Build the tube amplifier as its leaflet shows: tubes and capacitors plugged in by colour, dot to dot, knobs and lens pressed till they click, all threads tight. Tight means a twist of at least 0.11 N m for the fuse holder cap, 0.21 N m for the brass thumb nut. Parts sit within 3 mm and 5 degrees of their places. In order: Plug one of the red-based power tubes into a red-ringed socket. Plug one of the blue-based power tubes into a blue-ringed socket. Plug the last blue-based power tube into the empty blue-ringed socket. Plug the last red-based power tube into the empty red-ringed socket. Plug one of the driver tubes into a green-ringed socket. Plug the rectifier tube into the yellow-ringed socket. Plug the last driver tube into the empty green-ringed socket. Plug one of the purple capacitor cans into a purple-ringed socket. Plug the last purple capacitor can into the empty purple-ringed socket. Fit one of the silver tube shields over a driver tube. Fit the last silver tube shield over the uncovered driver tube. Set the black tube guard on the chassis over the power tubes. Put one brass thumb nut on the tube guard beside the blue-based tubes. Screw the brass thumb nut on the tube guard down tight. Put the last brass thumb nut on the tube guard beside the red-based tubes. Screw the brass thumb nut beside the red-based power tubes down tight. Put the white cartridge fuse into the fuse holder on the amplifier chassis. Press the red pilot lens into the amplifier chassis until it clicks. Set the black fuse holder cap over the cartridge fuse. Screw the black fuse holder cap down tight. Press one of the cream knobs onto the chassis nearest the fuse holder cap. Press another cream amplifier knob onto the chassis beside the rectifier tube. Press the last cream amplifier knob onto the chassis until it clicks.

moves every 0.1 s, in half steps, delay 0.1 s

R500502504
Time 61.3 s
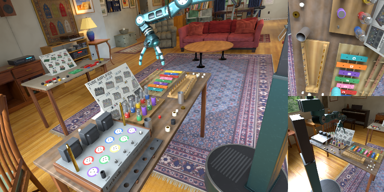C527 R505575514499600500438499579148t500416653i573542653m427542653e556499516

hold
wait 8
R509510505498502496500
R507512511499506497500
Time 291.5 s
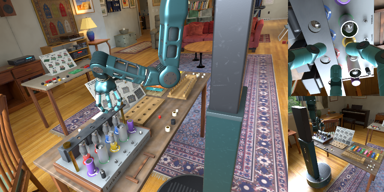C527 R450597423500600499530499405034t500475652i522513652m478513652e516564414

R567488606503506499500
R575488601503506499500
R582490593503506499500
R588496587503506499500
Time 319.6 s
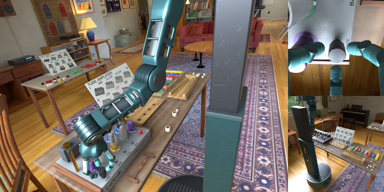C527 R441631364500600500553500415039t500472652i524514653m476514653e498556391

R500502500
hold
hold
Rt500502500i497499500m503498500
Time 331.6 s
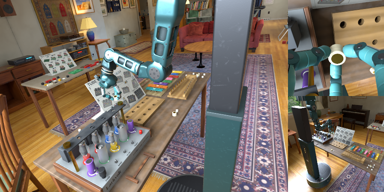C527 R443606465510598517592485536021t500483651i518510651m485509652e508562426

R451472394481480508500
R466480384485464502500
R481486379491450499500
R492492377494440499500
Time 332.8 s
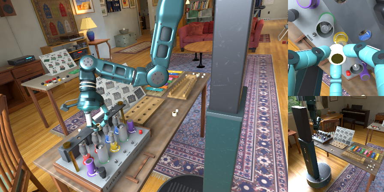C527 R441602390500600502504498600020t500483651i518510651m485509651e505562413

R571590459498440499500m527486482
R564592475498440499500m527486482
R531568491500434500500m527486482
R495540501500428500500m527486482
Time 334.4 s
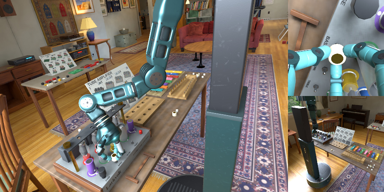C527 R452632380500600500420500560020t500482651i518510651m485509651e500560409

R502510501i473485482m527487482
R500510500i473485482m527487482
R498510499i473485482m527487482
R500514500i473485482m527487482
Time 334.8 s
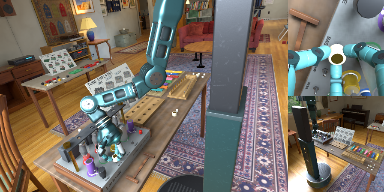C527 R453634381500600500420500560020t500482651i518510651m485509651e500560409

R500516500m527487482
R500512500m527487482
R502512501i473485482m527487482
R502512501i473485482m527487482
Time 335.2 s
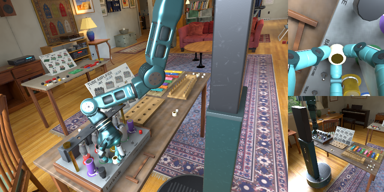C527 R452636381500600500420500560020t500482651i518510651m485509651e499560408

R502516501i473485482m527487482
R502520501i473485482m527487482
R502524501i473485482m527487482
R498502499500500500500i474485483
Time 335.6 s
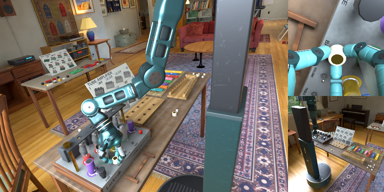C527 R452637381499600499420500560021t500483651i517510651m484509651e499560408

hold
R498504499501500498500
hold
hold
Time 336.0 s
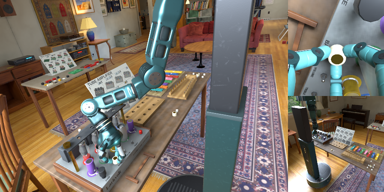C527 R452637381499600500420500560021t500483651i517510651m484509651e499560408

hold
R502502501t500515493i480488489m521488488
R502500501t500505498i493496497m507496497
Rt500499500i501500500m499500500
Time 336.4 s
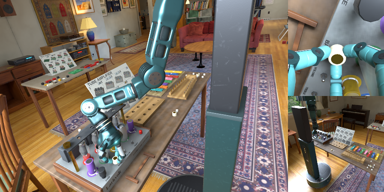C527 R452637381499600500420500560021t500483651i518510651m484509651e499560408

R502496501t500499500
R502480501t500498500i501501500m499501500
R500462500t500498500i501501500m498501500
R503448499500506500500t500494500i504503500m494504500
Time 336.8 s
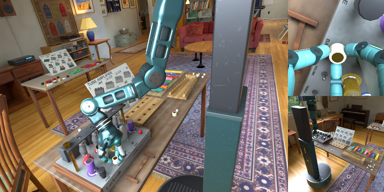C527 R453635381500600500420500560025t500481651i520511651m483510651e500560409

R508444498502516501500t500492500i506503500m492504500
R521462496503540502500t500492501i505503501m493504501
R527482493502562501500
R512470496500570500500t500497501
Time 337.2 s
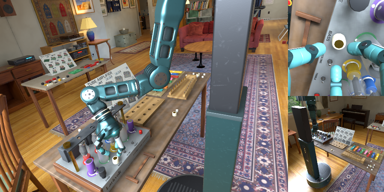C527 R454625380499600501429498571039t500473652i524514652m476514652e506562410

R485444502498566499500
R457424514498558499500
R437416528498550499500
R430418547498544499500
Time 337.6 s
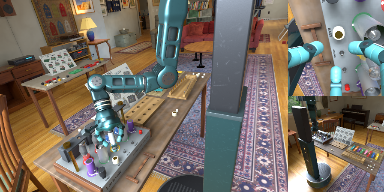C527 R452614381500600501471499596043t500470652i526515652m474515653e511563412

R435428566498544499500
R443446587500542500500
R451464601502542501500
R462480610502540501500
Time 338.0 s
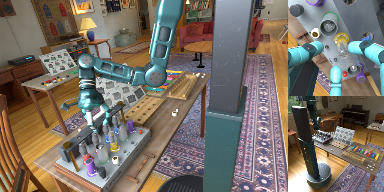C527 R438598395500600499503501600043t500470652i526515652m474515653e502561415

R472488616502538501500
R482492620502538501500
R489494619502538501500
R499496618503536499500
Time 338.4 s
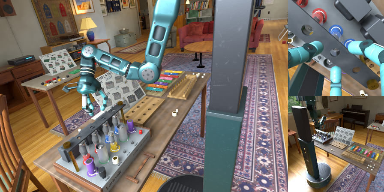C527 R432595420500600499533501594043t500470652i526515652m474515653e498559422

R507498621503534499500
R515500619504530500500
R523504618508528502500
R529512615514520504500
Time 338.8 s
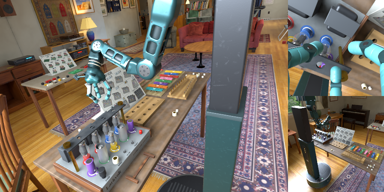C527 R433594446500600500556500583043t500470652i526515652m474515653e498558430

R534518611520512505500
R539524607527500505500
R545530604534492502500
R550534600539482498500
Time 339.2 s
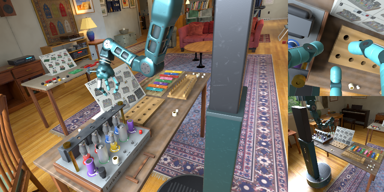C527 R440598471497599514564492577043t500470652i526515652m474515653e501558435

R555538596541472494500
R561538592543464491500
R569538588543456486500
R575540577543446479500
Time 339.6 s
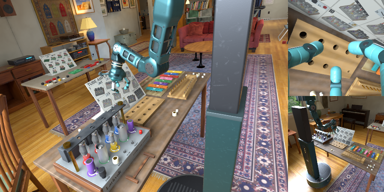C527 R452605493495591541548467581043t500470652i526515652m474515653e507560435

R579542566540440472500
R581544551533436468500
R582544535525434466500
R581546516517434464500
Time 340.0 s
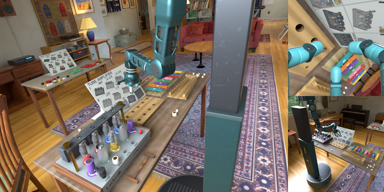C527 R469614508487578561504439579043t500470652i526515652m474515653e513561432

R582548500510432460500
R581550485501432459500
R584552473494434459500
R586552461488434458500
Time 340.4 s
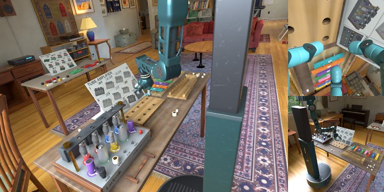C527 R486624510478578558451440563043t500470652i526515652m474515653e519563428

R587550452482436459500
R588548443477440461500
R587544436473442463500
R588536431468446464500
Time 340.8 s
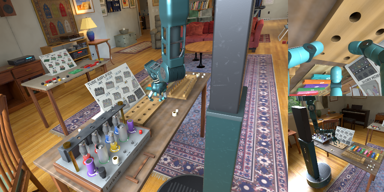C527 R505635499480591537413466535043t500470652i526515652m474515653e522564423

R584530429467450466500
R573524436467456469500
R558518450470464475500
R536522468482480487500
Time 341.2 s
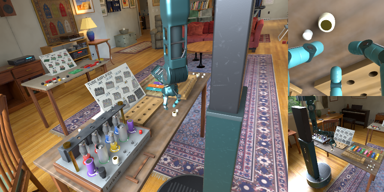C527 R524642484494599508400494504043t500470652i526515652m474515653e524564419

R517526482494494494500
R507518492
hold
hold
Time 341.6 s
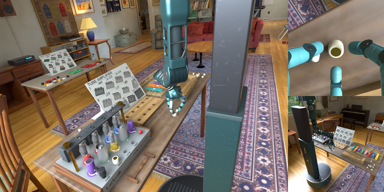C527 R529647479500600500400500495043t500470652i526515652m474515653e524564419

hold
R500512500t500505500i496498500m504497500
R500524500
R499524502t500505500i496498500m505497500
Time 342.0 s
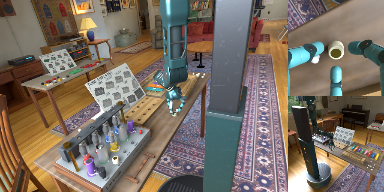C527 R529649479500600500400500495039t500472653i524514652m476514653e524564419

R501520503t500505500i496498500m505497500
R501512503t500505500i496498500m505497500
R500506500t500505500i496498500m505497500
Rt500505500i496498500m505497500
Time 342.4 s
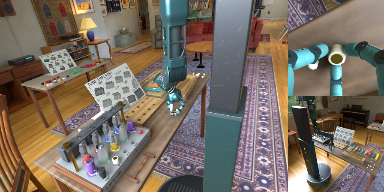C527 R529652480500600500400500495027t500479652i520511652m482511653e523564421

Rt500501500i498499500m501500500
Rt500508496i489494495m511494494
Rt500517491i479488487m522487486
Rt500523487i472484480m529483479
R500498500t500517491i479488487m522488486
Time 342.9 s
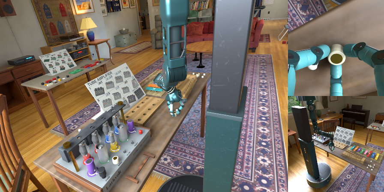C527 R529652479500600500400500495022t500481652i518510652m484509652e523564421

R500482500t500515493i481489489m519489489
R498464499500498500500
R495442497
R486424492500496500500
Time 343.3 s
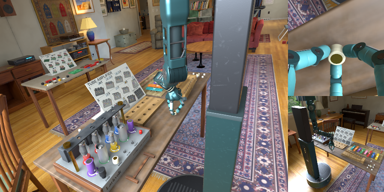C527 R529649479500600500400500494021t500481652i517510652m484509652e524564419

R469412482500490500500t500516492i480488488m521488487
R450410468500482500500t500518490i477487486m523486485
R430428453499470502500t500521489i475485484m526485483
R417450441499458502500t500522488i473484482m527484481
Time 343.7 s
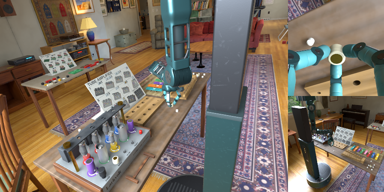C527 R523631475501600501401501487021t500481652i517510651m484509652e526564411

R410468432497448501500
R410480425497442501500
R412486422499436502500
R414486418499432502500
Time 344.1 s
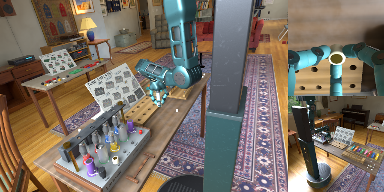C527 R504622461501600500412501453021t500482651i517510651m485509652e534563406

R417484413499428502500
R421484411496426502500
R425486407496426502500
R426486405496426502500
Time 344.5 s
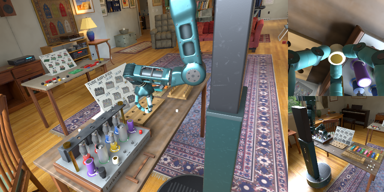C527 R487619443501600501447501415020t500482651i517510651m485509652e541562411

R431484401497428501500
R436484397497432501500
R440488394497436501500
R444494394497442501500
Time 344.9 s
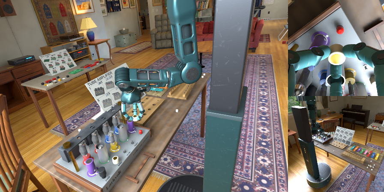C527 R472616422501600501497501400020t500482651i517510651m485509652e536563418

R450514396497452501500
R458536403497462501500
R470558429497474501500
R483570458497486501500
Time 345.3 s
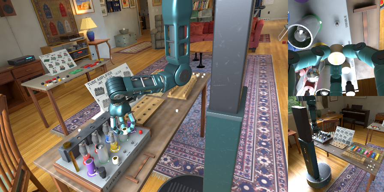C527 R462618400501600501533501406020t500482651i517510651m485509652e525564416

R493562480499494502500
R498544492
R498522499
R500506500t500519490i476486485m524486484
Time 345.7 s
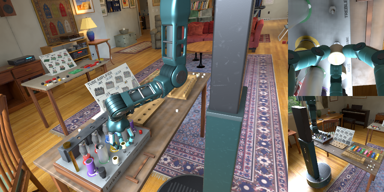C527 R460631394500600501539501408020t500482651i517510651m485509652e521564413

R500500500t500515493i481489489m519489489
hold
hold
R501502498499500502500
R502504497
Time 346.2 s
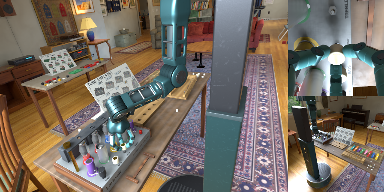C527 R460632394500600500539500408021t500481652i517510652m484509652e521564413

R501508498
R500510500
R500510500
R500512500
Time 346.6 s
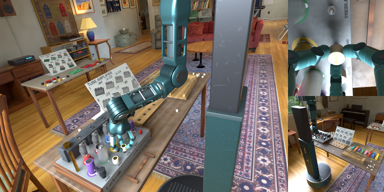C527 R460633394499600500539500408021t500481652i517510652m484509652e521564413

R500512500
R500512500
R500510500
R502510501
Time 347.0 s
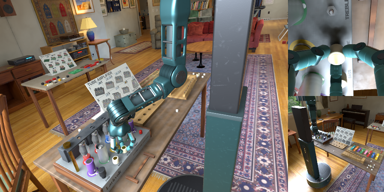C527 R460636394499600500539500408021t500481652i517510652m484509652e521564413

R502512501
R500516500t500517491i478487487m522487486
R500520500t500521489i475485484m526485483
R502522501t500522488i473484482m527485482
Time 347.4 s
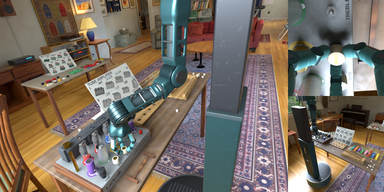C527 R460637394499600500539500408021t500481652i517510651m484509652e521564413

R502524501m527484481
R497502501500500500500
R499498502
hold
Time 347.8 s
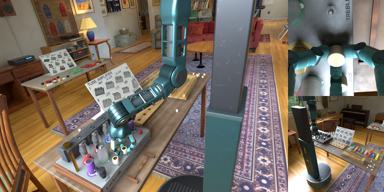C527 R460637394499600500539500408021t500481652i517510651m485509651e521564413

R500500500
hold
hold
R502500501499500497500t500520489i475486484m525486484
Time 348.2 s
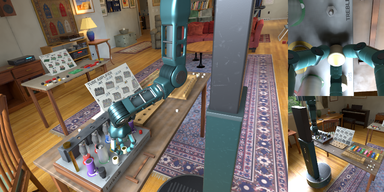C527 R460637394498600500539500408021t500481652i517510651m485509651e521564413

R502498501t500509496i488493494m512493494
Rt500499500i500500501m501500500
R502494501i501500500m499500500
R502480501t500499500i501501500m499501500
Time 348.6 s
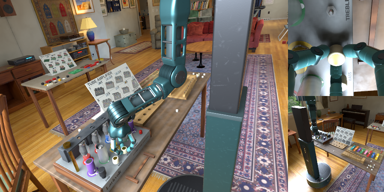C527 R460637394500600499539499408023t500480652i518510652m484509652e521564413

R500462500t500499499i501501499m499500499
R498438499501494498500t500497500i503502500m498501499
R500418500501484498500t500496500m496502500
R500398500500466500500t500496501m496503501
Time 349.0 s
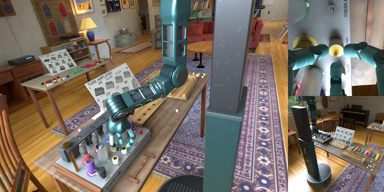C527 R460629394500600500541500409027t500478652i520511651m482510651e522564414

R500388500500448500500i502501501
R500394500500444500500m498501501
R499410502500450500500t500499500
R499432502500464500500m499501500
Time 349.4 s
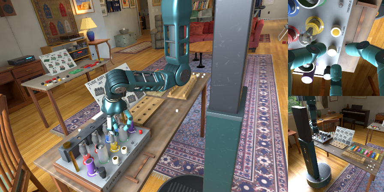C527 R460606394500600500568500426034t500474652i522513652m478512652e526564416

R500454500500478500500
R498476499
R498492499
hold
